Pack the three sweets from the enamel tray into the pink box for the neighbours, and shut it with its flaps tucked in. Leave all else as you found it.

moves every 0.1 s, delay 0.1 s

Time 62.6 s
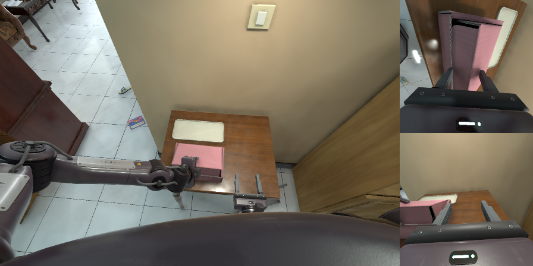C558 R547678310508511599600499492070e568612198 L496687323526583550508447584064e409590283

L498503490486500502500
L499508491491500501500
L499512493
L500515494
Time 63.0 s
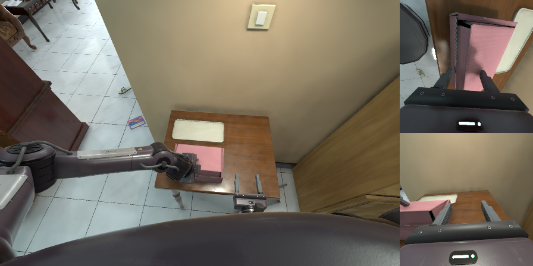C558 R547678310508511599600499492070e568612198 L495688320524592532509465593066e410591282

L500516495
L500514496
L500511497
L500507498e504500502
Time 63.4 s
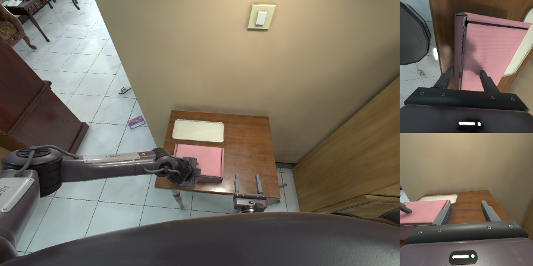C558 R547678310508511599600499492070e568611198 L495695319524592532509465593066e412594281

hold
hold
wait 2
R500500500
R500501500
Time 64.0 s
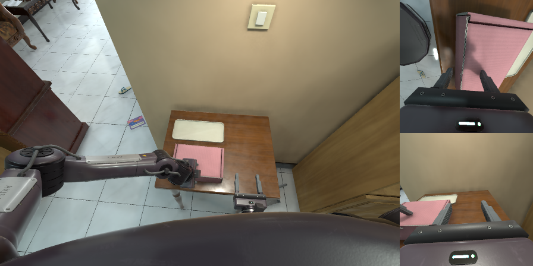C558 R547678310508511599600499492070e568612198 L495696319524592532509465593066e413594282

hold
hold
L499498498
L492483494
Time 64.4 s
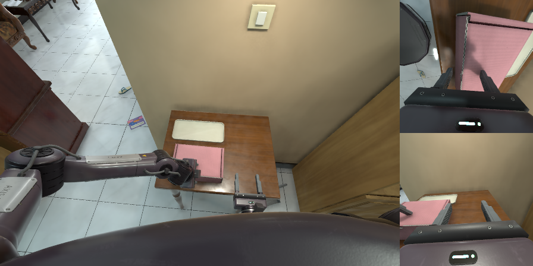C558 R547678310508511599600499492070e568612199 L495696319524592532509465593066e413594282

L482468492500500500519
L465464498503500499500
L451469505506500499500
L443472510507500499500e454469476
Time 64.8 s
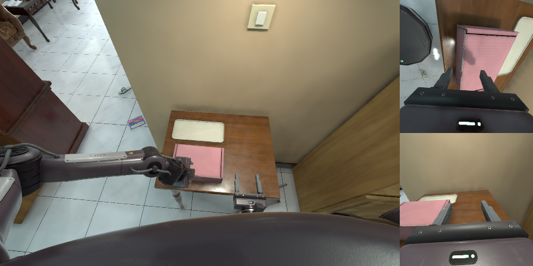C558 R547678310508511599600499492070e568612198 L486686316524591533509464593066e402588279

L443475510507500499500e459469473
L454480508506500500500
L468485506504500500500
L484492503
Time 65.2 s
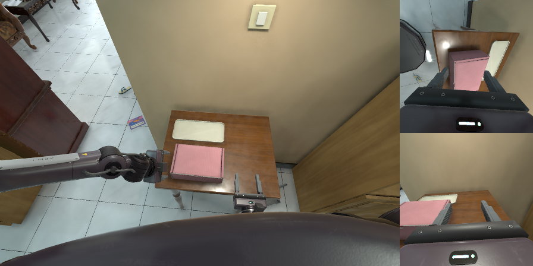C558 R547678310508511599600498492070e569612199 L464675321525587542508455589085e385575268

L496497501501500500500
hold
L501500499
hold
